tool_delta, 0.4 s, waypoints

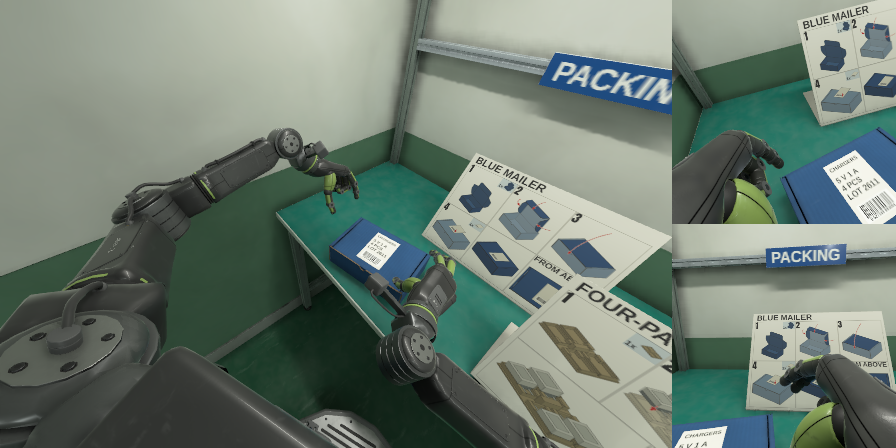R 177 448 305, -1 64 77, 84 -41 35, 85, tips 15 -3 124, 24 96 126, 6 97 125, -10 41 66, -21 39 60. L 25 433 516, 28 91 -31, -72 -1 -69, 51, tips 15 -2 124, 15 -92 126, 6 -44 74, -10 -41 66, -22 -39 59. Base. Camera 627, 0 71 70, 100 0 0

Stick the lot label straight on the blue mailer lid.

done
